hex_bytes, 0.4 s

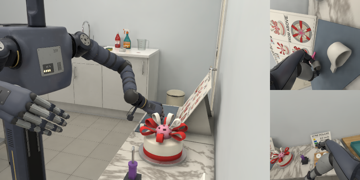R -205 225 546, 44 64 63, 82 0 -57, 96, tips 15 -12 123, 21 106 124, 4 106 125, -13 107 122, -28 104 102. L 135 525 1217, 26 71 66, -93 0 37, 3, tips 15 -34 125, 15 -61 126, 6 -44 74, -10 -40 66, -21 -39 60. Base. Camera 545, 1 29 96, 100 -2 0

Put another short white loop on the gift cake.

8008008008008008000008008008008008008008008008008008008008008008007E78037ED800800800FFF8007E07F28018197F38018007DE8018007E37FC8007DE800800800
